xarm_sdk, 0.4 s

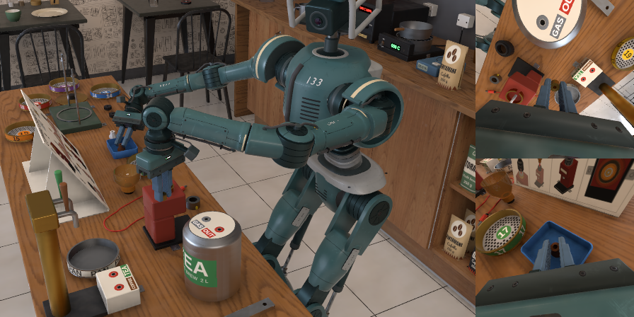R 502 -541 33, 58 58 -57, 70 -71 0, 17. L 596 136 234, 0 -1 -100, 93 38 0, 17. Base. Camera 961 1170 934, -42 -77 -49, -88 47 1
right.set_servo_cartesian([502.4, -541.2, 33.3, -179.8, -55.4, 44.5])
right.set_gripper_position(129)
left.set_servo_cartesian([595.9, 136.0, 234.0, 179.9, 0.5, 112.1])
left.set_gripper_position(128)
base.move(0.0, 0.0, 0.0)

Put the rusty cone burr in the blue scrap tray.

right.set_servo_cartesian([503.1, -540.5, 32.0, -179.8, -55.4, 45.0])
right.set_gripper_position(232)
left.set_servo_cartesian([596.0, 135.8, 234.1, 180.0, 0.4, 112.1])
left.set_gripper_position(0)
base.move(0.0, -0.1, 0.0)
